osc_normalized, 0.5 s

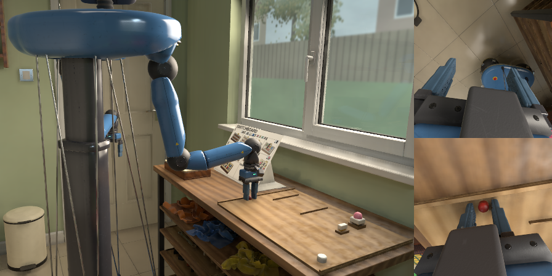R 296 -529 24, -1 0 -100, 75 -66 0, 31. L 535 350 76, 0 0 -100, 0 -100 0, 94. Base. Camera -1106 -829 548, 92 33 -18, 34 -94 2

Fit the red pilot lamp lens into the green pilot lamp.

[0.001, 0.006, -0.001, 0.000, 0.000, 0.000, 0.54, 0.000, 0.000, 0.000, 0.000, 0.000, 0.000, -1.00, 0.000, 0.000, 0.000]
